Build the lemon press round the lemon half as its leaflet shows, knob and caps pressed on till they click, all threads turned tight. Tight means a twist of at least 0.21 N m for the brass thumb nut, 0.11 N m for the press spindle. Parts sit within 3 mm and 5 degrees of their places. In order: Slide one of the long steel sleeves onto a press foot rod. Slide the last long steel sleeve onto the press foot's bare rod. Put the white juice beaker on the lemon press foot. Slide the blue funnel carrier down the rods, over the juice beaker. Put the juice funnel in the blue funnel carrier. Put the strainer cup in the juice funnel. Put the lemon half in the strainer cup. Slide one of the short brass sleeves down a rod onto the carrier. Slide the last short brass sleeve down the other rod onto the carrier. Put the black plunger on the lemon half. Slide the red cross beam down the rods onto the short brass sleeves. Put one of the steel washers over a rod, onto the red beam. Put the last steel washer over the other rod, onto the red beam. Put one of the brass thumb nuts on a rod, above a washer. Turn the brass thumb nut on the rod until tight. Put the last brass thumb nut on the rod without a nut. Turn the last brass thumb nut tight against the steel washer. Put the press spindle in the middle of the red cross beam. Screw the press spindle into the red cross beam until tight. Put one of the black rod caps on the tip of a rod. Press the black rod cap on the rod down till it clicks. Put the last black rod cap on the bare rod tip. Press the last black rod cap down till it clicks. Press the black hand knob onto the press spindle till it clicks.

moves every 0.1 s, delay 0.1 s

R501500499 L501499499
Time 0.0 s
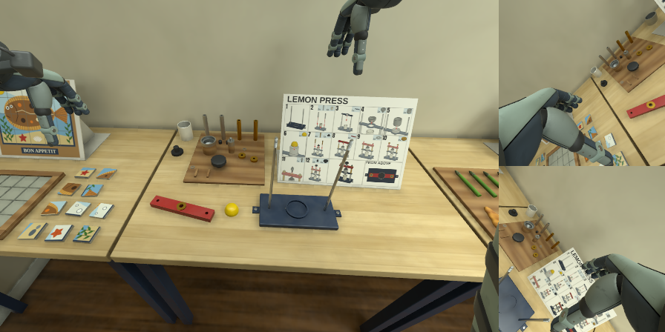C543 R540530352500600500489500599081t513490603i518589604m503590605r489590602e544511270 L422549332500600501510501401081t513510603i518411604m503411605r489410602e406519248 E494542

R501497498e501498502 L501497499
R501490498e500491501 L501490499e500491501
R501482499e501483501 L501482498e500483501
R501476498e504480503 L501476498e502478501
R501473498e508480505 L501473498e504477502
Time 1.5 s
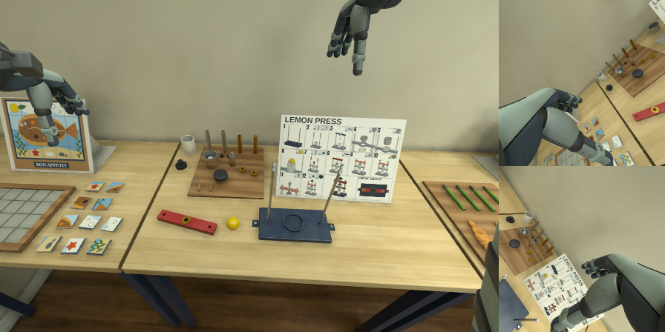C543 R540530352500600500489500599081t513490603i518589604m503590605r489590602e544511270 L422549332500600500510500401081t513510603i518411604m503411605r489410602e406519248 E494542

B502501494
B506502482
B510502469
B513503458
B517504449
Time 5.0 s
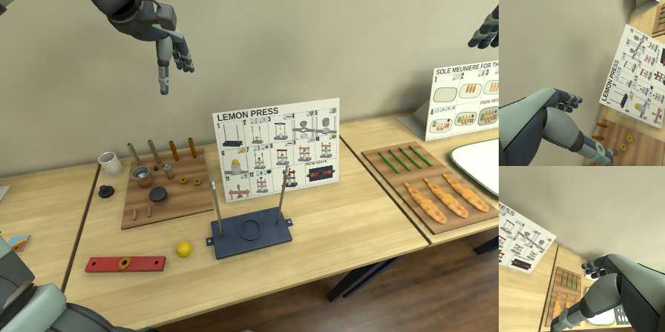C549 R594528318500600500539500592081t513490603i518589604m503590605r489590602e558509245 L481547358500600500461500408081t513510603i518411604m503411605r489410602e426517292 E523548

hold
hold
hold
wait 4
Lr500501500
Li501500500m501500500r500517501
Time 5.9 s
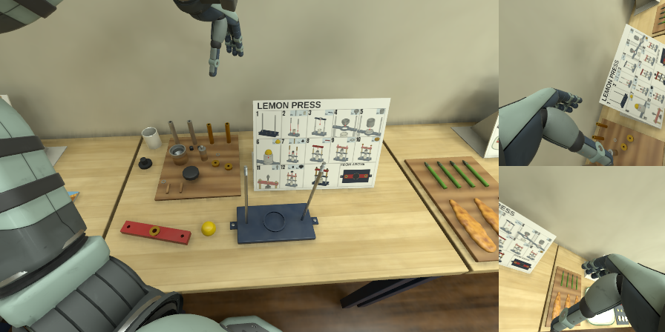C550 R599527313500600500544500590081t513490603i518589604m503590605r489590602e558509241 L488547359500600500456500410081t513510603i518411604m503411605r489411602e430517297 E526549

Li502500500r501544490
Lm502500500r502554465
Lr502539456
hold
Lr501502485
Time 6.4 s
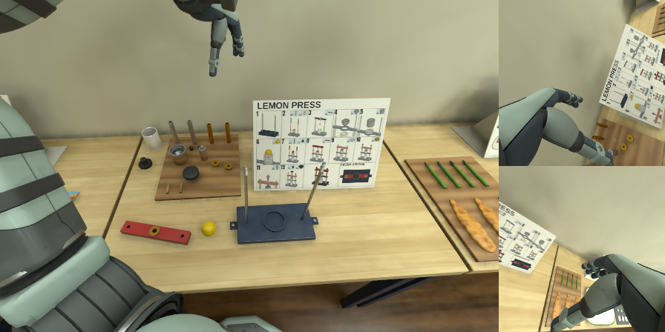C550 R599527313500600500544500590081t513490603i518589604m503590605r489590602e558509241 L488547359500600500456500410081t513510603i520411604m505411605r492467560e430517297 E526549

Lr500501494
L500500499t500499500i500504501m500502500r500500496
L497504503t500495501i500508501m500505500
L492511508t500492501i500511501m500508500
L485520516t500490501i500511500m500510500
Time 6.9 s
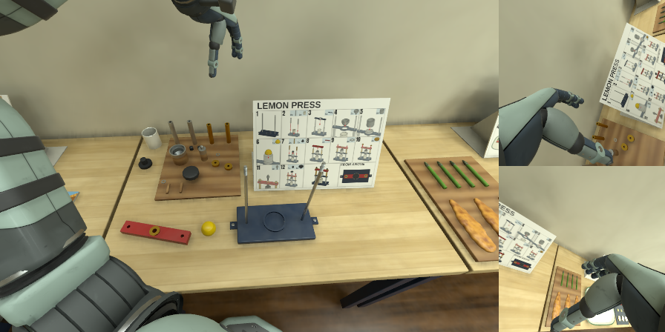C550 R599527313500600500544500590081t513490603i518589604m503590605r489590602e558509242 L486551362500600500456500410074t513505604i520421606m505416605r492467556e428518298 E526549

L479528524t500489500i500511500m500511500
L476533528t500489500i500511500m500512500
L475535529t500488500i500511500m500512500
L475535529t500488500i500504500m500512500
L475535529t500495500i500505500m500505500
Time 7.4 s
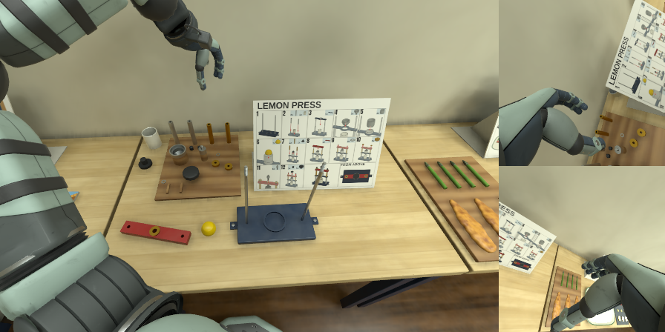C550 R599527313500600500544500590081t513490603i518589604m503590605r489590602e559509241 L473570379500600500455500410041t513488605i520434605m505434605r492467556e421529305 E526549

L475535529t500496500m500505500
L474535529t500497500
L474535529t500491499i500504499m500506499r500500499
L475534529t499500500i500501500m500501500r500499500
L476534528t500498500i500501500m500501500
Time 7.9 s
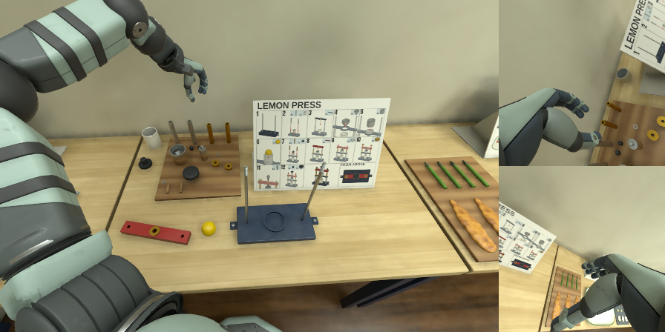C550 R599527313500600500544500590081t513490603i518589604m503590605r489590602e559509241 L460588394501600500455500411031t513482604i520439605m505439605r492466555e418539312 E526549

L475535529t500502500i500499500m500498500
L475534529m500499500
L476534528
L478534526r500501500
L480533522501500501500
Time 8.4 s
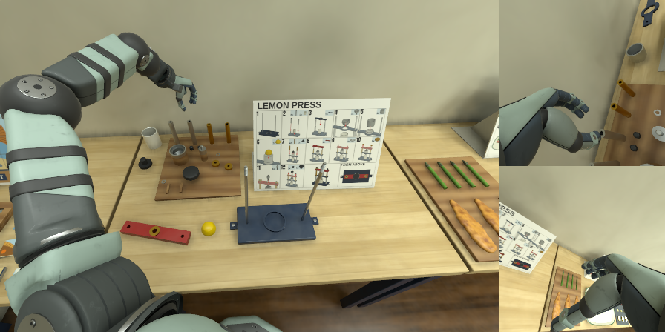C550 R599527313500600500544500590081t513490603i518589604m503590605r489590602e559509241 L445610412501600500455500410034t513484604i520438605m505437605r492466556e424551321 E526549

L488526513
L497517503
L501507498
hold
hold
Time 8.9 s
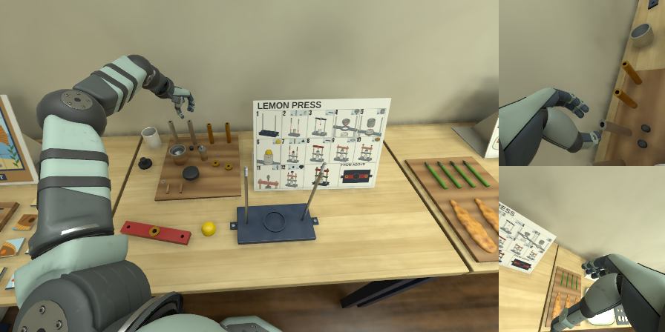C550 R599527312500600500544500590081t513490603i518589604m503590605r489590602e559509241 L444616415500600500455500410034t513484604i520438605m505437605r492467556e426556324 E526549

L500499498
hold
hold
L501499497
L501498496
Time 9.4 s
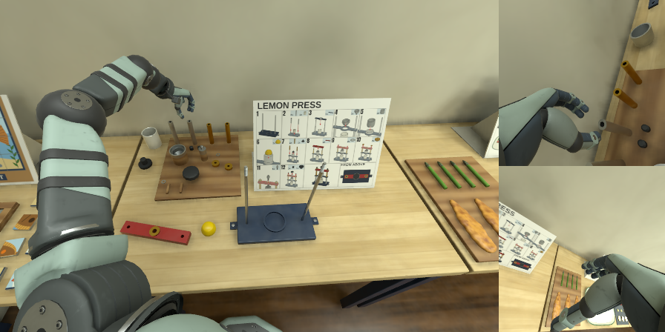C550 R599527313500600500544500590081t513490603i518589604m503590605r489590602e559509241 L443616415500600500456500410034t513484604i520438605m505437605r492467556e426556324 E526549

hold
hold
hold
L502505499
L503513499t500499500i500501500m500501500
L503519499499499500500t500496500i500504500m500505500
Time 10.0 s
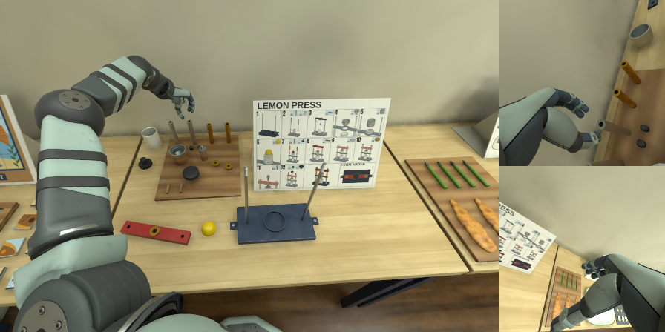C550 R599527313500600500544500590081t513490603i518589604m503590605r489590602e559509241 L444618415500600500455500410034t513484604i520438605m505437605r492467556e426558324 E526549

L502521499
L501519499t500496500i500504500
L500515498t500497500i500501500m500501500r500500499
L500507497t500501500r500499500
L501501498t500501500
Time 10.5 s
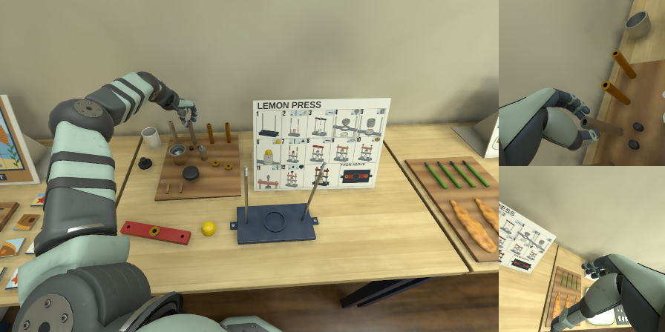C550 R599527312500600500544500590081t513490603i518589604m503590605r489590602e559509241 L444629415500600499456499410025t513479604i520442605m505442605r492467555e426562325 E526549

Lt500496500i500502500m500503500r500500499
Lt500499500i501500500m500501500r500501500
Lt500496500i500504500m500504500
Lt500496500i500504500m500505500r500500501
hold
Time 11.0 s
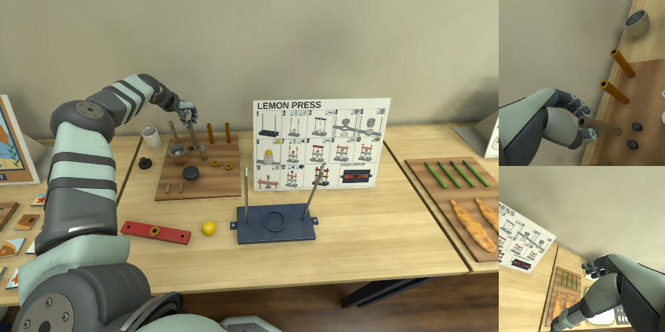C550 R599527313500600500544500590081t513490603i518589604m503590605r489590602e559509241 L444629415500600499456500410019t513477604i520445605m505446605r492467555e426562326 E526549

Li500504500m500505500
Lt500497500i500504500m500505500
Lt500501500i500504500m500503500
Li500504500m500499500
Li500504500
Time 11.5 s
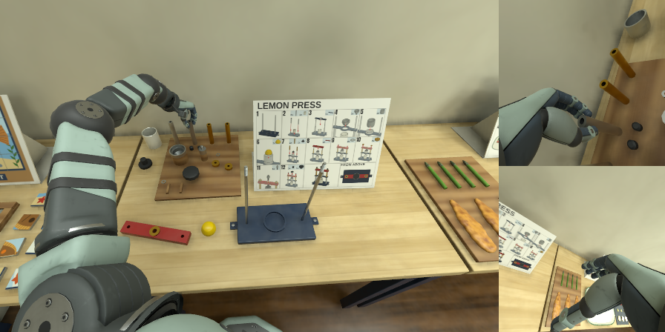C550 R599527313500600500544500590081t513490603i518589604m503590605r489590602e559509241 L444629415500600499456499410014t513476605i520451605m505449606r492466556e426562326 E526549

Li500505500
Lt500498500i500501500m500501500
Lt500494499i499501499m500504499r500500499
Lm500503499r500500497
Li500502499m500503499
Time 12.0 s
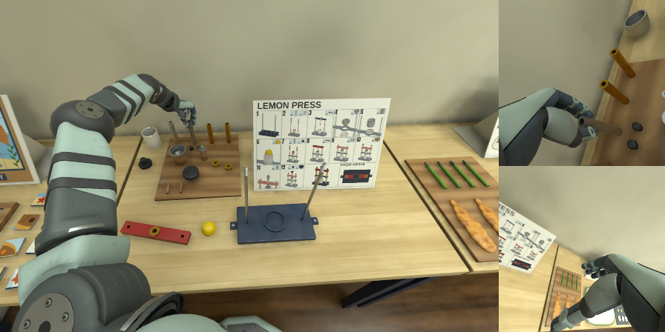C550 R599527313500600500544500590081t513490603i518589604m503590605r489590602e559509241 L444629415500600499456499410012t513475604i520451605m505450605r492466555e426562326 E526549

Lt500495499i500503499
Lt500494499m500503499r500500498
Li499503499r500500498
L500497498r500500498
L500492498r500499498
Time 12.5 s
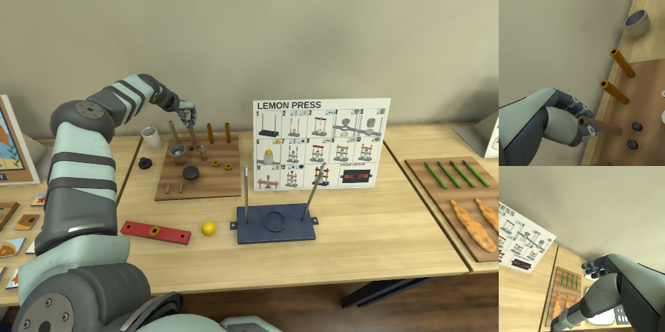C550 R599527313500600500544500590081t513490603i518589604m503590605r489590602e559509241 L444628415500600499456499410012t513475605i520452605m506450605r492466551e426562325 E526549

L501484498
L503474496501501500500
L504467493501503500500t501493498m499504498r500499499e499489497
L509462487500508500500t501492498i499504499r500499498e498486495
L514459481499512500500t501491497m500505498e498479492
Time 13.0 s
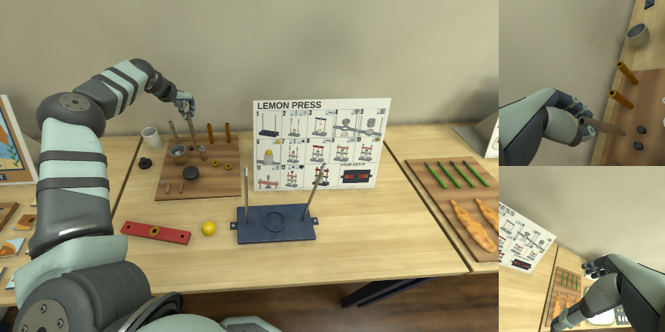C550 R599527312500600500544500590081t513490603i518589604m503590605r489590602e559508241 L447613411500600500448500414011t513474605i520452605m505450605r492465549e424556323 E526549

L517456478500514500500r500499498
L518455476500515500500
L518456475500516500500
L519456475500516500500
L520458473499516500500
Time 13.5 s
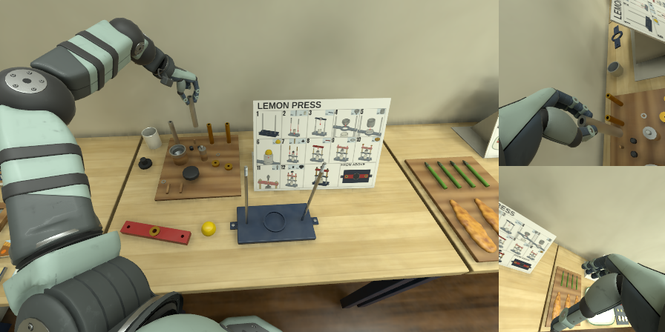C550 R599527312500600500544500590081t513490603i518589604m503590605r489590602e559509241 L456591400500600501428501431011t513474604i519452605m506450605r492464547e423542316 E526549

L521460471499517500500
L522462470500517500500
L522464468500517500500
L523468466499517500500
L524471464499518500500
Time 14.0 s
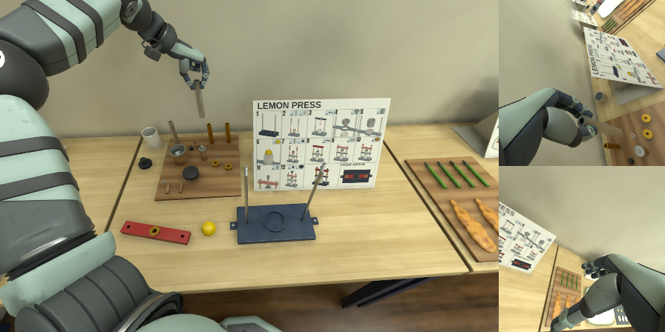C550 R599527313500600500544500590081t513490603i518589604m503590605r489590602e559509241 L467572384500600500409500458011t513474604i519452605m506450605r492464547e425531309 E526549

L524474463500518500500
L524476462500517499500
L525479461499517499500
L525480460499518500500
L525481460500518500500e506492494
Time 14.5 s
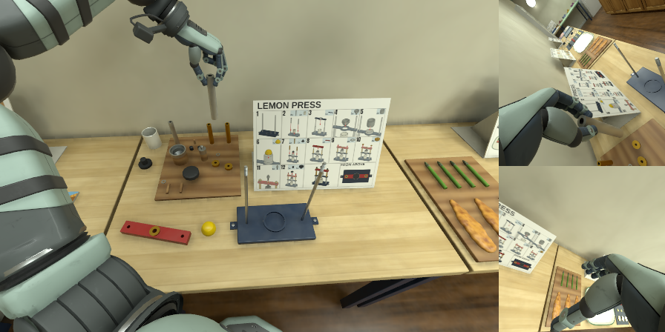C550 R599527313500600500544500590081t513490603i518589604m503590605r489590602e559509241 L482558361500600500400500494011t513474604i519452605m506450605r492464547e426523302 E526549

L525482460500518500500
L524485459500517500500
L522488458500517499500
L519495456499518499500
L517500455499517500500
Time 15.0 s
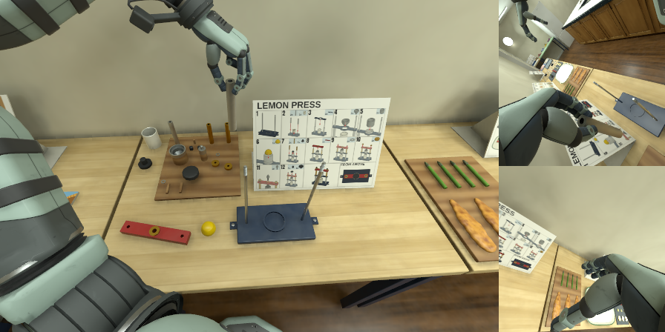C550 R599527313500600500544500590081t513490603i518589604m503590605r489590602e559509241 L493553341500600500403500525011t513474604i519452605m506450605r492464547e425521299 E526549

L515504457500516500500
L512506463500514499500
L507510476499508499500
L503512490499503500500
L501507497
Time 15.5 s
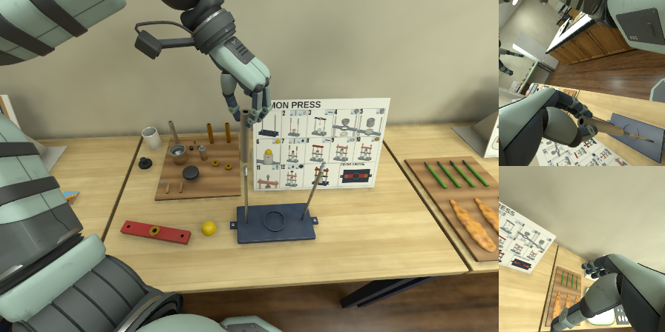C550 R599527313500600500544500590081t513490603i518589604m503590605r489590602e559509241 L498559325500600500410500544011t513474604i519452605m506450605r492464547e421524300 E526549

hold
hold
hold
L499501497499500499500
L498504497497500499500
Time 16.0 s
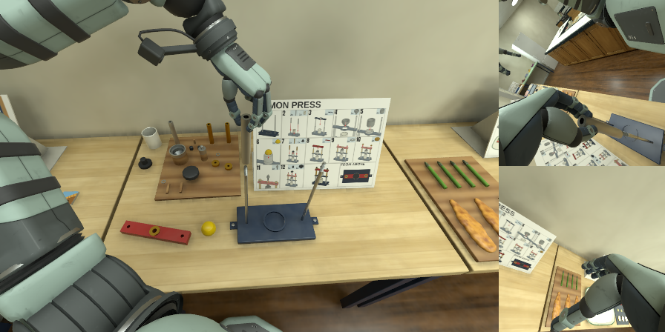C550 R599527313500600500544500590081t513490603i518589604m503590605r489590602e559509242 L498559325501600498410501544011t513474604i519452605m506450605r492464547e420525301 E526549

L498505498498500499500
L499504499
L500505499
L501507498
hold
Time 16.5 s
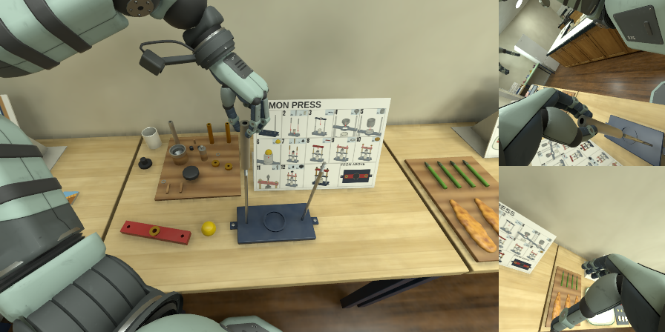C550 R599527313500600500544500590081t513490603i518589604m503590605r489590602e559509241 L498563325501600497410503544011t513474604i519452605m506450605r492464547e418527302 E526549

L500501498
hold
hold
L500516499499500501500
L501535499497500502500e498515515
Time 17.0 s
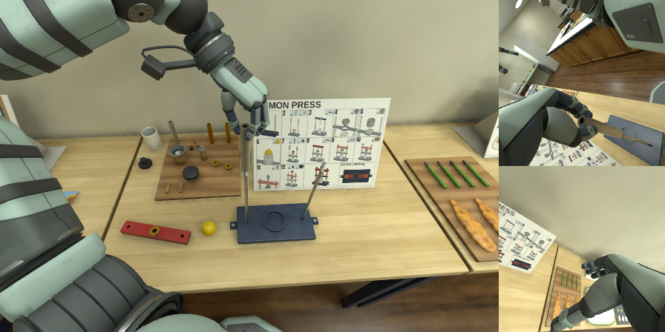C550 R599527313500600500544500590081t513490603i518589604m503590605r489590602e559509242 L498569325500600496410502544011t513474604i519452605m506450605r492464547e418529303 E526549

L501540500491500504500
L501539502487500506500
L502538502485501507500
L502537500485501508500
L501538500487500507500
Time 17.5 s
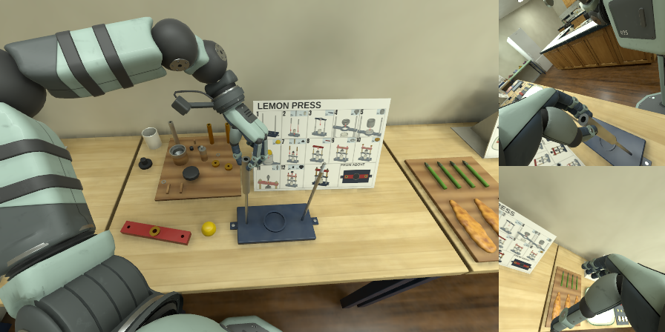C550 R599528313500600500544500590081t513490603i518589604m503590605r489590602e558509241 L498591325488595471410502544011t513474604i519452605m506450605r492464547e424536313 E526549

L501540500490500505500
L500542500494500503500
L500543499
L500543498
L500542499e505522512
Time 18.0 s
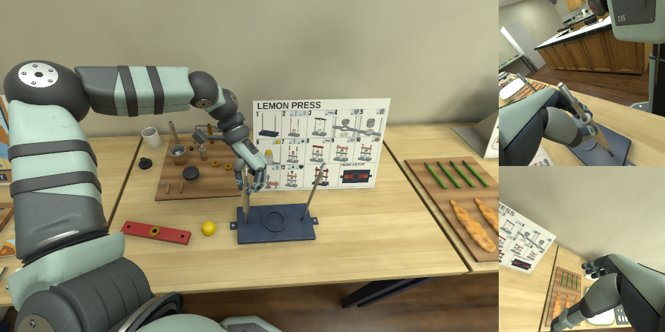C550 R599527313500600500544500590081t513490603i518589604m503590605r489590602e558509241 L498615325484592463410502544011t513475604i519452605m506450605r492464547e429545321 E526549

L500536499t500492498m499505498r500500499e505519510
L500529499
L500519499
L500511499t500494499i500503499m500503499
L500505499t500498500i500501500m500501500
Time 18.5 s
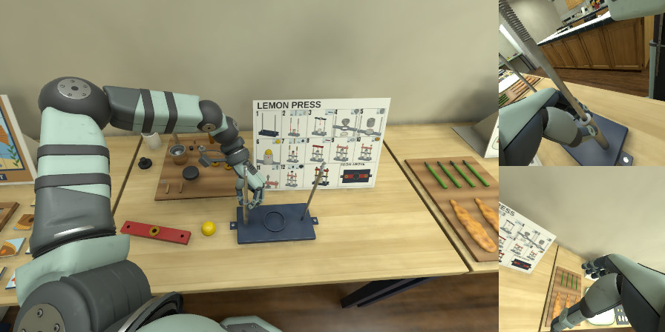C550 R599527313500600500544500590081t513490603i518589604m503590605r489590602e559509241 L498627326485592463410503544011t513475604i520452605m505451605r492464547e431552325 E526549

L500501499t500500499i500499500m500499500
Lt500501500m500499500
Li500499500m500499500
L500500498t500501500i500499500m500499500
Lt500503500i500497500m500497500
Lt500506500i500491500m500492500r500501503
Lt500508500i500489500m500491500r500502505
Lt500505500r500502506
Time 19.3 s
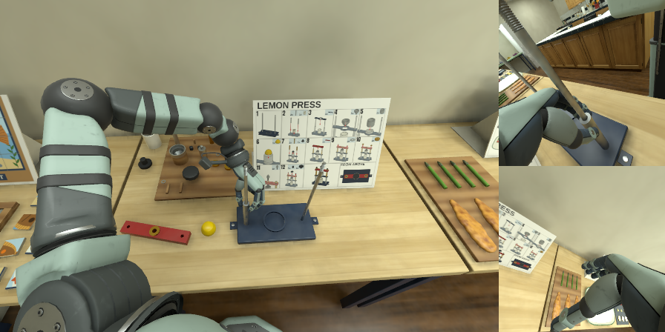C550 R599527313500600500544500590081t513490603i518589604m503590605r489590602e559509241 L498628325485592463410502544022t513480604i520445606m505444605r492464548e431552325 E526549

Lt500502500m500496500r500501505
L501498500t500499500r500501504
L501493502r500500503
L502486504
L504476509
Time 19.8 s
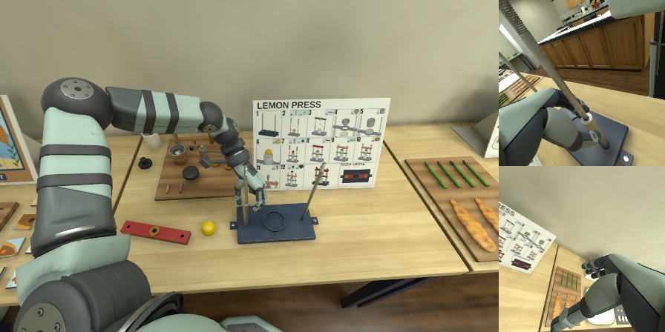C550 R599527313500600500544500590081t513490603i518589604m503590605r489590602e559509241 L499625327485592463410503544031t513482604i520439606m505439605r492466555e431551324 E526549

L506468515501498500500t499501500i500499500m500499500
L505473523502493501500
L503481531504487502500m500499500
L501488535505484502500t500501500
L498491536505483502500
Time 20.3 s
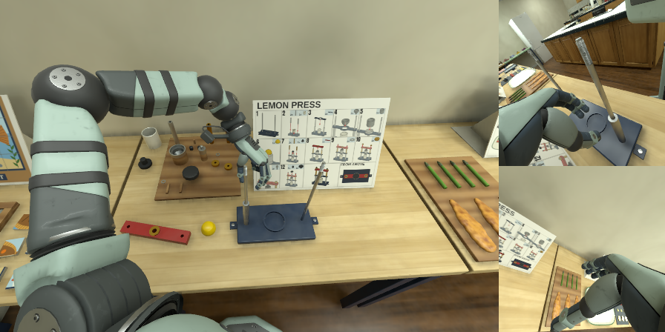C550 R599527313500600500544500590081t513490603i518589604m503590605r489590602e558509241 L501612342489593466404499528033t512483604i520438606m505438605r492466555e432546323 E526549

L494493535505483502500
L489495534505483502500
L481497533505483502500
L475499532505484502500
L471501531505484502500
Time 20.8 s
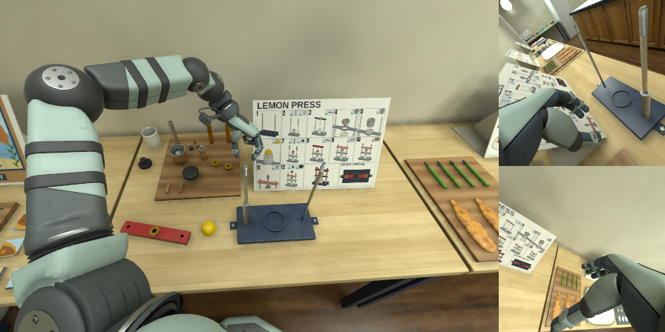C550 R599527313500600500544500590081t513490603i518589604m503590605r489590602e558509241 L493610361496596471400494495033t513484604i520438606m505438605r492466555e429546321 E526549

L468502531505483502500e489507499
L467502531505483502500e490508500
L468502531505484502500
L468502531505483502500
L468501531505483502500
